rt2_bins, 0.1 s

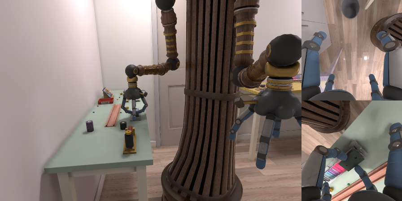R 332 -324 37, 0 0 -100, 73 -68 0, 39, tips 0 -32 163, 137 0 165, 0 26 163, -140 0 163. L 492 466 146, 0 0 -100, 0 -100 0, 195, tips 0 110 179, 110 0 179, 0 -110 179, -110 0 179. Base. Camera 1095 537 445, -71 -65 -27, -67 74 -4

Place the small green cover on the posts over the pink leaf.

0 128 127 127 128 128 128 209 128 128 128 128 128 128 128 128 128 128 128 128 128 128 128 128 128 128 0 128 128 128 128 128 128 128 128 128 128 128 128 128 128 128
